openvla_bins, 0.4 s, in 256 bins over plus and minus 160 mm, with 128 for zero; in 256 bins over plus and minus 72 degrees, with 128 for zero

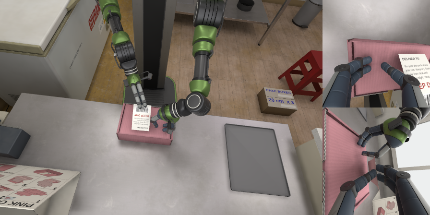R -83 -11 804, 32 92 -21, 4 -23 -97, 0, tips 0 -6 145, 12 7 146, -12 6 146. L -2 83 827, -29 49 82, -95 -23 -20, 20, tips 0 19 145, 12 -18 146, -12 -18 147. Base. Camera 1624, 8 -51 -85

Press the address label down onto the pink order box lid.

128 134 152 149 132 130 0 128 128 128 128 128 128 128 128 128 129 118 111 128 128 128 51 128 128 128 128 128 128 128 128 128 128 128 128
